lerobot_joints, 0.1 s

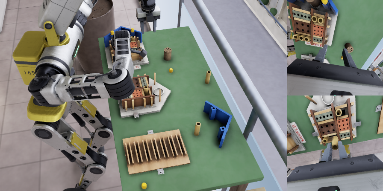R joints 108 11 -95 113 -75 82 84, 299 27 149, 0 0 -100, 29 -96 0, 20. L joints 130 73 -121 113 -77 92 -36, 377 343 172, 1 0 -100, 96 28 1, 49. Torso joints 391. Base. Camera 487 -951 1112, -7 67 -74, 100 9 -2
{"right_j1.pos": 107.8, "right_j2.pos": 10.7, "right_j3.pos": -95.0, "right_j4.pos": 113.2, "right_j5.pos": -74.5, "right_j6.pos": 81.7, "right_j7.pos": 84.0, "right_grip.pos": 19, "left_j1.pos": 130.2, "left_j2.pos": 73.2, "left_j3.pos": -121.3, "left_j4.pos": 113.3, "left_j5.pos": -77.2, "left_j6.pos": 92.4, "left_j7.pos": -36.5, "left_grip.pos": 45, "t1.pos": 390.8, "forward.pos": 0.0, "left.pos": 0.0, "turn_left.pos": 0.0}

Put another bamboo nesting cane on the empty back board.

{"right_j1.pos": 107.0, "right_j2.pos": 10.6, "right_j3.pos": -95.9, "right_j4.pos": 113.3, "right_j5.pos": -75.7, "right_j6.pos": 81.0, "right_j7.pos": 84.2, "right_grip.pos": 0, "left_j1.pos": 130.2, "left_j2.pos": 73.1, "left_j3.pos": -121.3, "left_j4.pos": 113.3, "left_j5.pos": -77.2, "left_j6.pos": 92.4, "left_j7.pos": -36.5, "left_grip.pos": 45, "t1.pos": 390.7, "forward.pos": 0.0, "left.pos": 0.0, "turn_left.pos": 0.0}
